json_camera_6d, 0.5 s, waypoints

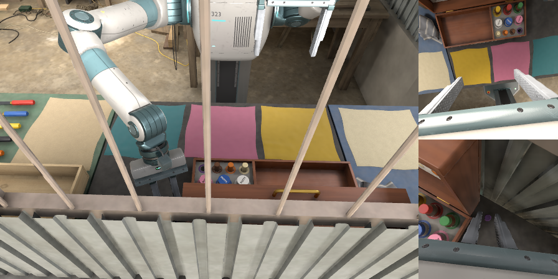R -101 190 765, 15 88 45, -94 27 -21, 31. L 188 -223 715, 1 64 77, -100 -2 3, 128. Base. Camera 784, -1 -64 -77
{"right": {"position": [-0.101, 0.190, 0.765], "rotation": [0.307, 0.392, -0.867, -0.940, 0.270, -0.210], "gripper": 0.031}, "left": {"position": [0.188, -0.223, 0.715], "rotation": [-0.034, 0.771, -0.636, -0.999, -0.021, 0.027], "gripper": 0.128}, "base": [0.000, 0.000, 0.000]}

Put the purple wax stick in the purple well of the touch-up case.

{"right": {"position": [-0.101, 0.204, 0.781], "rotation": [0.304, 0.389, -0.870, -0.940, 0.268, -0.210], "gripper": 0.031}, "left": {"position": [0.188, -0.224, 0.715], "rotation": [-0.034, 0.770, -0.637, -0.999, -0.021, 0.027], "gripper": 0.128}, "base": [0.000, 0.000, 0.000]}
